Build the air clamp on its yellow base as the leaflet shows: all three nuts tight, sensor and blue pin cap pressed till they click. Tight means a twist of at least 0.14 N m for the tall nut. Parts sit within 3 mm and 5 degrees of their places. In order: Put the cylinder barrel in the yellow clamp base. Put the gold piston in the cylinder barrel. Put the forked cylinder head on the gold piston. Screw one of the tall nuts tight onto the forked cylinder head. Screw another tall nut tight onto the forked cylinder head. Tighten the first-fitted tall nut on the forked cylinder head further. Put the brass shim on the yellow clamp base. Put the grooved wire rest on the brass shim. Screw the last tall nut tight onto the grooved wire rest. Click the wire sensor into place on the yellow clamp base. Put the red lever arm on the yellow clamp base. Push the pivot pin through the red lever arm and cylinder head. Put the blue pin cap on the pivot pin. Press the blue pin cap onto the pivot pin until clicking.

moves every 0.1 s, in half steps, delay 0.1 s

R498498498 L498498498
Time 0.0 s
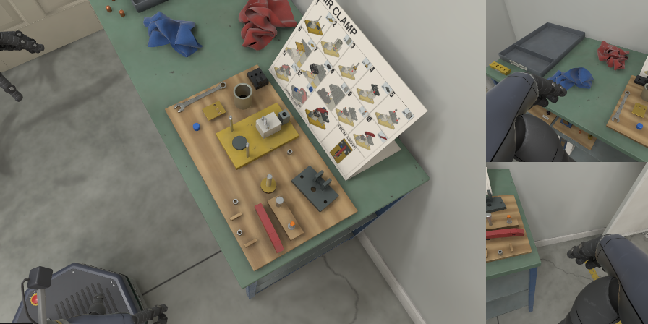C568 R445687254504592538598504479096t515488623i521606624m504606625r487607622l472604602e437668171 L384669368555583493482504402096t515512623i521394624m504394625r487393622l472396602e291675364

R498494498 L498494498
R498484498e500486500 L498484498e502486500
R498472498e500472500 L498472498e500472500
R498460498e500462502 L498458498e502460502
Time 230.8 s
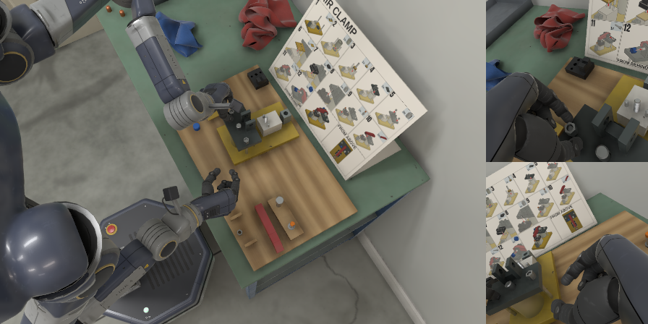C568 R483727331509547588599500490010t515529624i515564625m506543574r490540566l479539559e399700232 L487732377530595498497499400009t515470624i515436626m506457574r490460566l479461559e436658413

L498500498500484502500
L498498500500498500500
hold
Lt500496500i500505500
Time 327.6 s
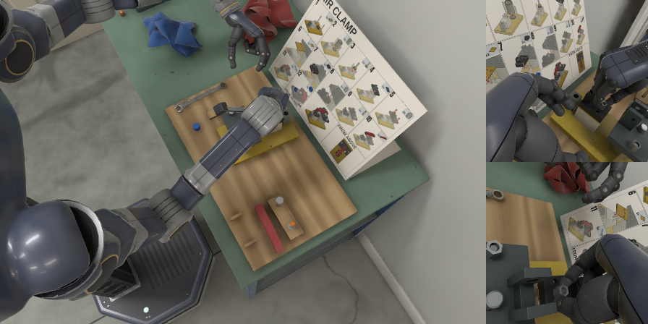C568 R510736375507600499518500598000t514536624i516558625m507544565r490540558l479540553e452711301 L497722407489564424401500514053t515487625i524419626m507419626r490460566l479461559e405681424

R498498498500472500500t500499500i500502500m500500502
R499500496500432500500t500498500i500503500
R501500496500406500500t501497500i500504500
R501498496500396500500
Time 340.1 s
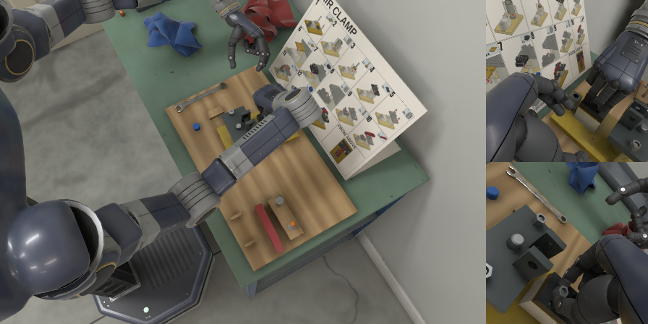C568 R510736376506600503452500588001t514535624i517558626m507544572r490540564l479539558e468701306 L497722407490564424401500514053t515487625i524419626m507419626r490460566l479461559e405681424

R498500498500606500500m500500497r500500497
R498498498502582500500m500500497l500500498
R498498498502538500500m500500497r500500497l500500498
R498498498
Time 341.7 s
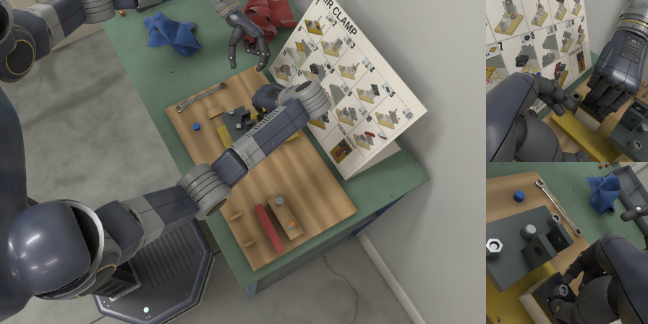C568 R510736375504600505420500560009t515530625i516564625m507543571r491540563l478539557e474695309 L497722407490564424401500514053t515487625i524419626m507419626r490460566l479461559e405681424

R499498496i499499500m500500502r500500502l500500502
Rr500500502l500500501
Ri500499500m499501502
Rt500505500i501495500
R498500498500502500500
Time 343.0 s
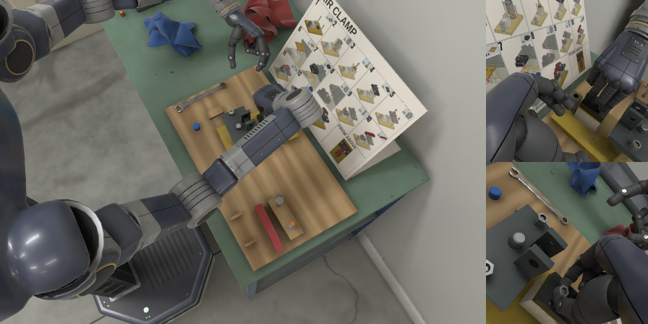C568 R510736375506600503450500587001t514535624i516558625m506544572r490540563l479539557e467703305 L497722407490564424401500514053t515487625i524419626m507419626r490460566l479461559e405681424

R498498498500600500500t504515495m500500497
R498498500502566498500i501485495m500500497r500500497
Rm500500497r500501497l500500498
R498498498500504500500
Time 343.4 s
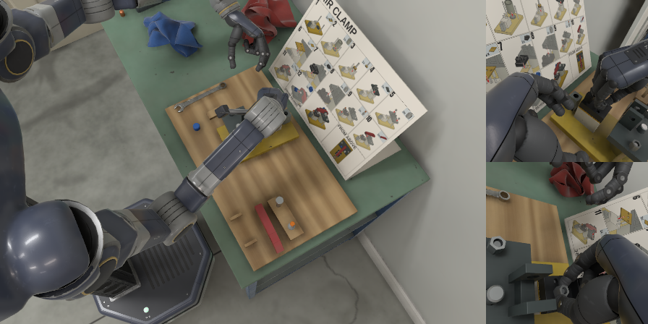C568 R510736375507600500516499599000t514536624i517559625m506544569r490540560l479539554e454711299 L497722407490564424401500514053t515487625i524419626m507419626r490460566l479461559e405681424

Rm500500497r500501497l500501498
R498498498
Rt503512496i502488496r500501499
R498498498500496500500t501505499i501496499m500500501r500500501e499496510
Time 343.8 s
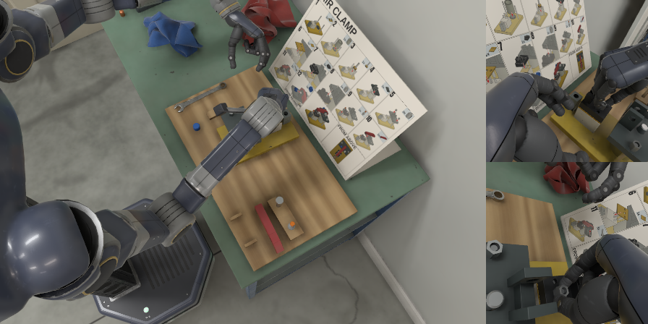C568 R510736375507600500518499598000t514536624i516558625m506544565r490541557l479540552e453712299 L497722407489564424401500514053t515487625i524419626m507419626r490460566l479461559e405681424

R498498498500490500500t500499500i500501500l500499501
R498498498498458500500t500498500i500502500
R499500496498418500500t500497500i499503500
R501498496500400500500t500497500i499503500
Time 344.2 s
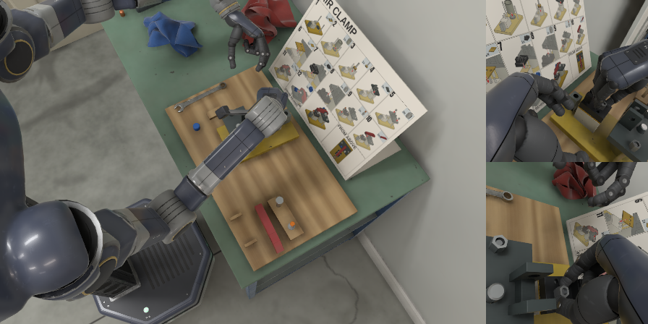C568 R510736375507600500502500600003t514534624i516560626m506544566r490541558l479539553e455710301 L497722407490564424401500514053t515487625i524419626m507419626r490460566l479461559e405681424

R503498496502396500500
R501498496502400500500
R501498496500406500500m500499503r500500502l500500502
R499496496500434502500
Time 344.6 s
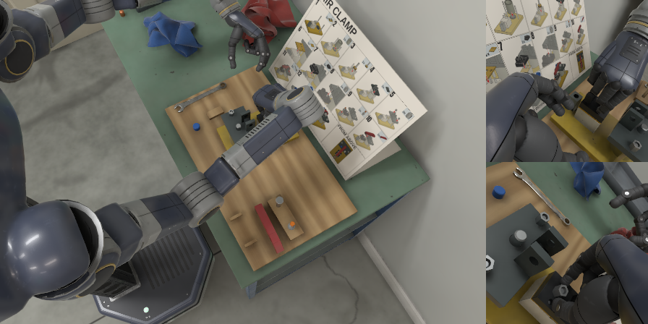C568 R510736376505600505432500573008t514531624i515563626m506544566r490541558l478539553e471698307 L497722407490564424401500514053t515487625i524419626m507419626r490460566l479461559e405681424

R499496494500472502500i500501500m500500502
Rt501499500m500500502r500500502l500500503
Rm500500502
Rt501501500i500498500m500500505r500499506l501500504
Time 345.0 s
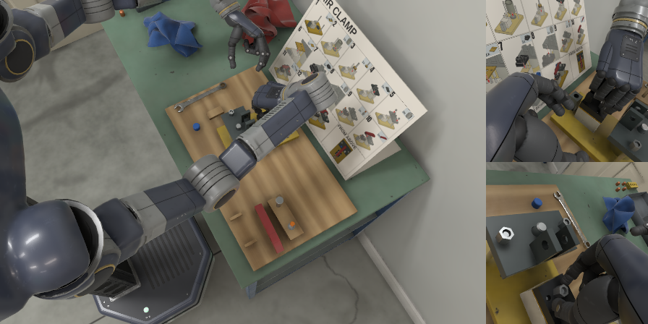C568 R510736375503600506413500549008t514531624i515564626m506543569r490541560l478539555e478689311 L497722407490564424401500514053t515487625i524419626m507419626r490460566l479461559e405681424

R498500498t500505500i500494500l501500503
R498500498500504500500
Rt500505500i501494500
Rt500504500i500499499
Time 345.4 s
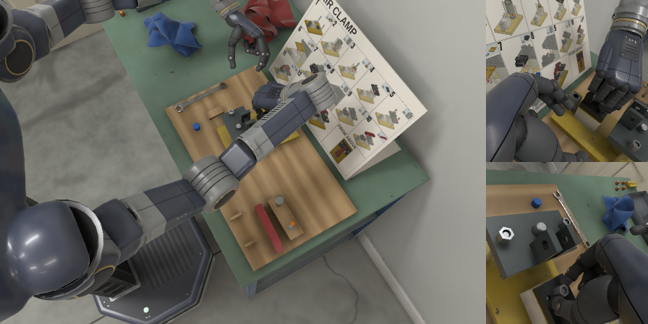C568 R510736375503600506414500551003t515534624i515560626m506543574r490540566l479539559e478689311 L497722407490564424401500514053t515487625i524419626m507419626r490460566l479461559e405681424

R498500498502524498500t500503499i501494498
R498500498500560498500t501509497i502489496m500500498r500501498l500500498
R496500497500584500500t502514494i503483494m500500497r500500497
R498500498500598500500t502516494i503483494m500500497l501500497e426568468
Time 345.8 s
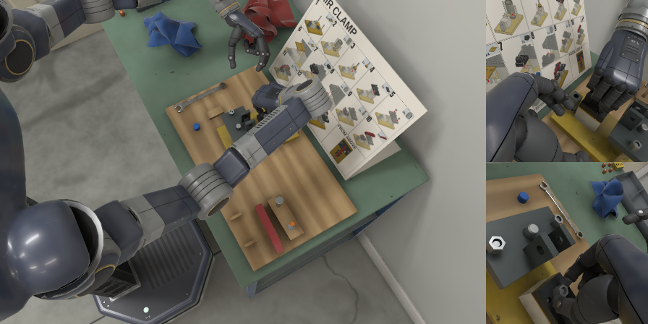C568 R510736375505600505427500568002t515535624i516559626m506544574r490540566l479539559e473696308 L497722407490564424401500514053t515487625i524419626m507419626r490460566l479461559e405681424

R498498498500604500500m500500497r500500497l501501497
R498498498500606500500m500500497r500500497
R498498498502590498500t503515495m500500497r500500497l500500498
R498498498502548498500t504515495m500500497r500500497l500500498
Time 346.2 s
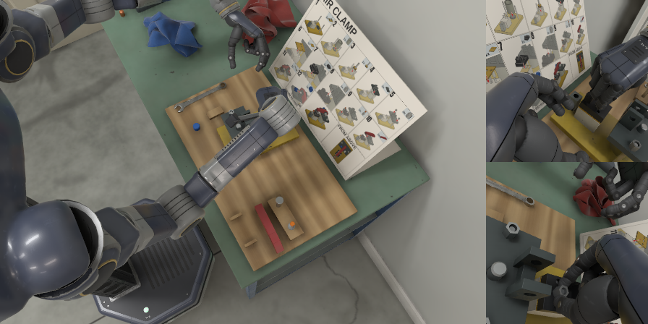C568 R510736375506600500496500600000t514535624i517558625m506544570r490540562l479540556e457710301 L497722407490564424401500514053t515487625i524419626m507419626r490460566l479461559e405681424

hold
Rm500500497r500500497l500501498
hold
Rt502510497i501491497r500500499l500500499
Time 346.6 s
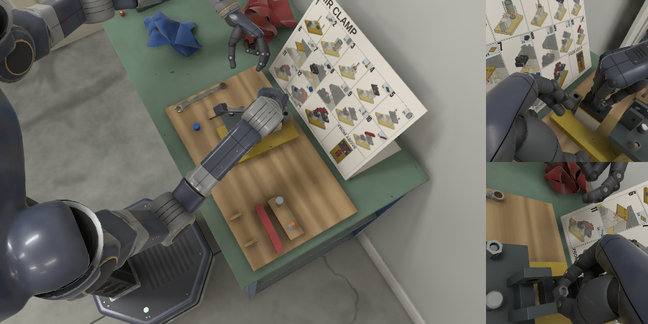C568 R510736375507600500517499598001t514535624i517558625m506544567r491540559l479540553e453712299 L497722407490564424401500514053t515487625i524419626m507419626r490460566l479461559e405681424

R499498496500498500500t500502500i500498500m500500501r500500501l500499501
R499498496500480500500t500499500i500501500m500500502
R499498496498440500500t500497500i500502500
R499500496498408500500t500496499i500503499
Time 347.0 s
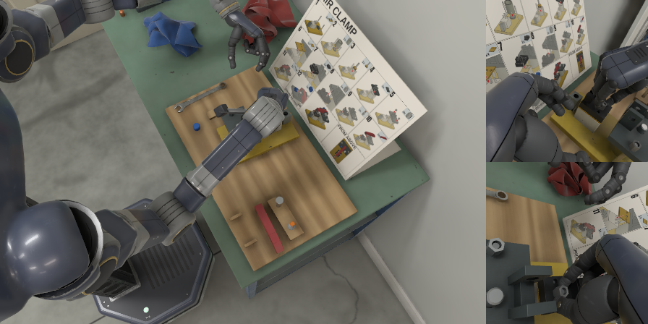C568 R510736375507600500511499599002t514534624i517559626m506544566r491540559l479540553e454711299 L497722407490564424401500514053t515487625i524419626m507419626r490460566l479461559e405681424

R501500496500396500500t500497500
R503498496502398502500i500502500
R501496496502404502500i500501500
R497496496500414500500
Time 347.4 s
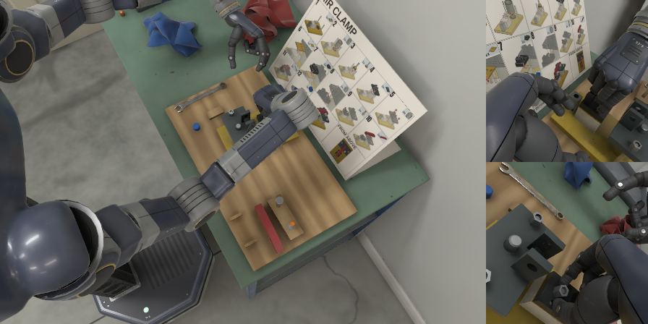C568 R511736375506600504441500581008t514531624i516562625m506544567r491540559l479539554e470700306 L497722407490564424401500514053t515487625i524419626m507419626r490460566l479461559e405681424

R499498494500448500500i500501500r500500501
R499498496500482500500m500500502r500500502l500500501
Rt501500500i499501500l500500503
Rm500500502r500500502l500500504
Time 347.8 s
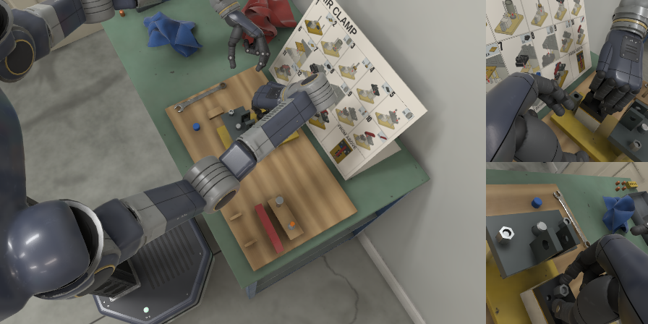C568 R510736375503600506413500550008t514530624i517563625m506544568r491540560l478539554e478689311 L497722407490564424401500514053t515487625i524419626m507419626r490460566l479461559e404681424

Rt501504500i499496500m500500506r499500505l501500505
R498498498500502500500t501505500i500495500
R498498498500504500500t500505500i500495500
Rt500504500i500498500
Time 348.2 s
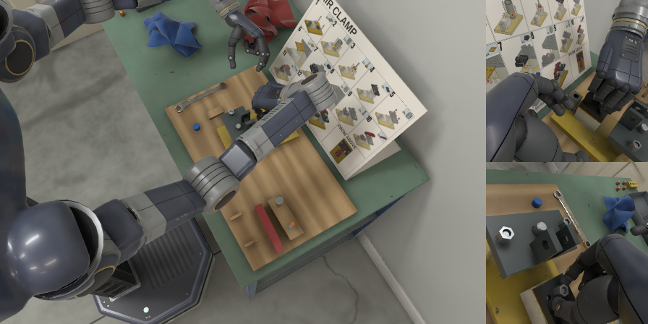C568 R510736375503600506413500550004t515533624i516561626m507543573r490540565l479539559e478689311 L497722407490564424401500514053t515487625i524419626m507419626r490460566l479461559e405681424

R499500496502508500500t500500499i500498500
R499500496502538500500t500506498i501492498m500500499l500500499
R498500498500570500500t501511496i502486495m500500497r500500497l500500497e447562475
R496500497500590500500t502515495i503483493
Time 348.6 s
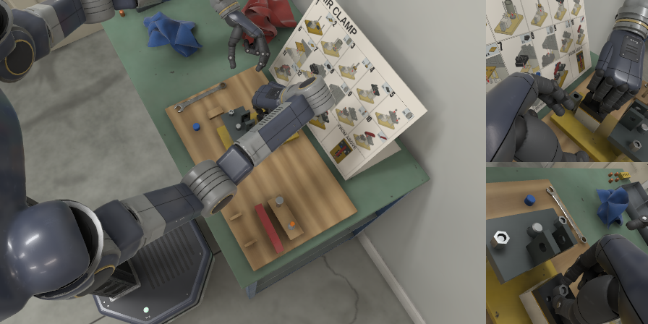C568 R510736375504600506421499562002t515535624i516560626m506544574r490540566l479539560e475694309 L497722407490564424401500514053t515487625i524419626m507419626r490460566l479461559e405681424

R498500498500602500500m500500497
R498498498500606500500t503516495i503486495m500500497r500500497l501501498
R498498498500604500500m500500497l501501498
R498498498500572498500m500500497r500500497l501501498
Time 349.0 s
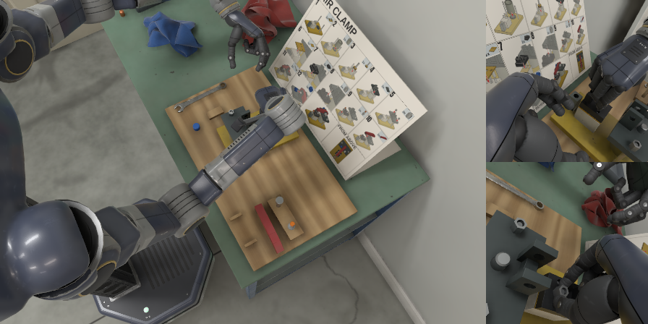C568 R510736375506600501484500599001t514535624i516558625m507544571r490540562l479540557e459708302 L497722407490564424401500514053t515487625i524419626m507419626r490460566l479461559e405681424

R498498498500530498500i501485494m500500497r500501497l500500498
hold
Rt503514495m500500497r500501497l500500498
R498498498t503513496i503486495
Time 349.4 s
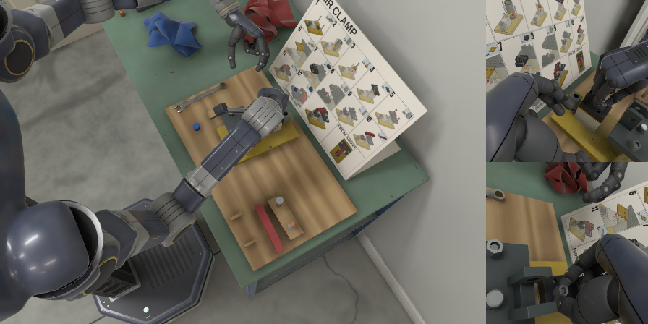C568 R510736375507600499517500598000t515536624i516558625m507544567r490540559l479540554e453712299 L497722407490564424401500514053t515487625i524419626m507419626r490460566l479461559e405681424

R498498498500498500500t501506498i501494498m500500499r500500499
R496496497500496500500t499500500i500501500m500500502r500500501l500500501
R496498497500466500500t500498500i499502500m500500502
R496498497500424500500t500497500i499503500
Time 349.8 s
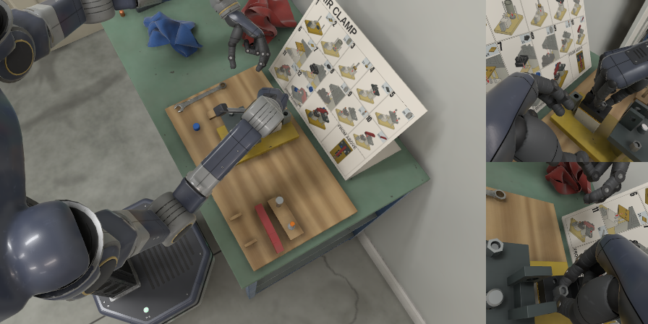C568 R510736375507600499516500599002t515535624i516559626m507544566r490540557l478540553e454712299 L497722407490564424401500514053t515487625i524419626m507419626r490460566l479461559e405681424

R499498496500400500500t501497500i500503500
R503498494500396502500
R503498494500398502500
R501498496502402500500t500499500m500500502r500500502l500500502
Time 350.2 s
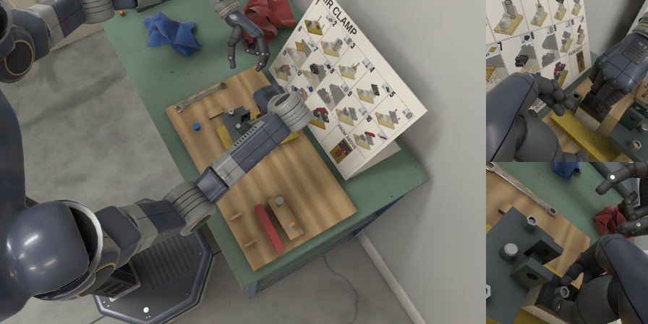C568 R510736375506600503450500587007t515532624i516563626m507544567r490541558l478541554e467703304 L497722407490564424401500514053t515487625i524419626m507419626r490460566l479461559e405681424

R499498494502428500500i499501500m500499503l501499502
R499496494500466500500m500500502l501499502
Rm500500502r500499503l501499503
Rt500499500m500500502
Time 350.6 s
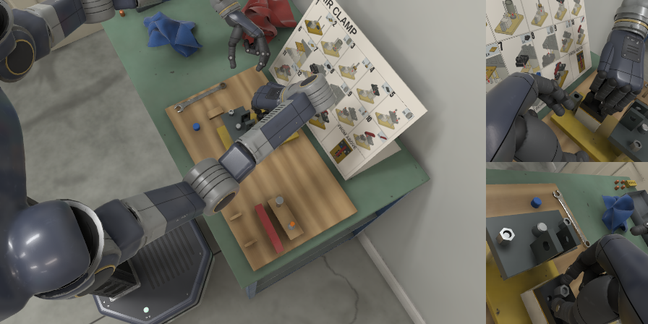C568 R510736375503600506413500550008t515531624i515564626m507543570r490540560l479540556e478690310 L497722407490564424401500514053t515487625i524419626m507419626r490460566l479461559e405681424

Rm500499503r500499503l500499502
R498500498t500504500i501494500m499500504r500501504l500500502
R498500498500504500500
Ri501494500
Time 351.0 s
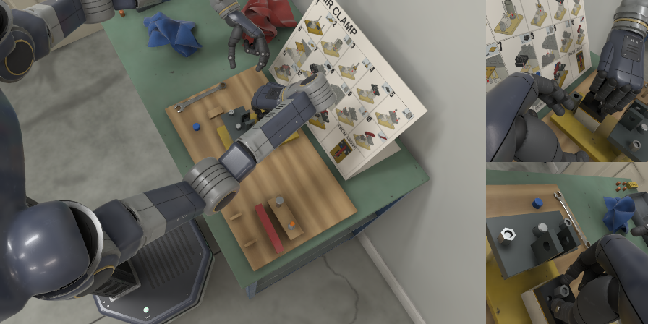C568 R510736375503600506413500550007t515531624i515563626m507543573r490539564l479539558e478690310 L497722407490564424401500514053t515487625i524419626m507419626r490460566l479461559e405681424

Rt500504500i500499499
R498498498500522500500t500504500
R498500498500560500500t501503499i501494498e456552480
R496500497500586500500t501508497i502487497m500500497r500500498l500500498
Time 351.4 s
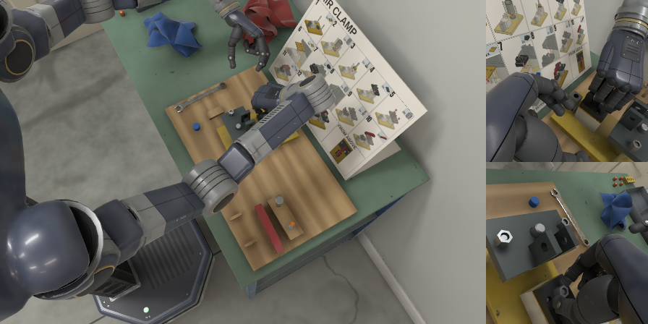C568 R510736375504600505418500557002t515535625i516560626m506544575r490541566l479539559e477692309 L497722407490564424401500514053t515487625i524419626m507419626r490460566l479461559e405681424

R496500497500598500500t502513495i503482495r500500497l501500497
R498500500500604500500t502515495i502483494m500500497
R498500498500606498500t503516495i502483494m500500497r500500497l501501497
R498498498502588498500m500500497r500500497
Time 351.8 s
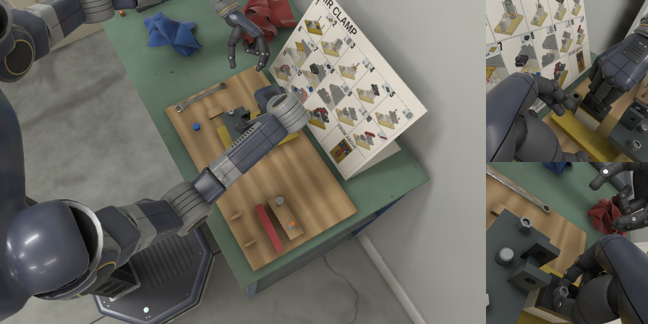C568 R510736375506600501476500597001t514535624i516558626m506544572r490541564l479539557e461707302 L497722407490564424401500514053t515487625i524419626m507419626r490460566l479461559e405681424

R498498498502548500500i503484494m500500497l500500498
R498498498500514500500m500500497r500500497l500500498
hold
Rm500500497r500500497l500501498
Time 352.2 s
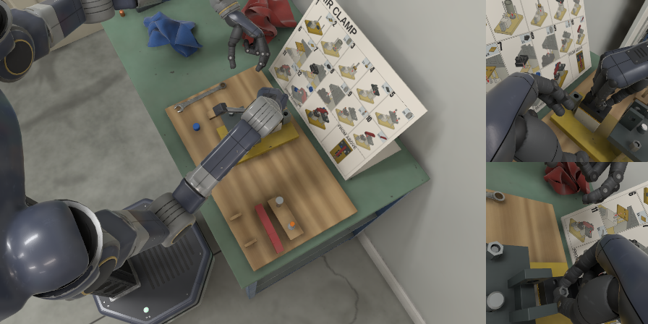C568 R510736375506600500518499598001t514535624i516558626m506544568r491540561l479540554e453712298 L497722407490564424401500514053t515487625i524419626m507419626r490460566l479461559e405681424

R498498498t502509497i501490497m500500499r500500499l500500499
Rt500502500i500498500m500500501r500500501l500500501
Rt500499500i500501500
Rt500498500i500502500
Rt500497499i500503499
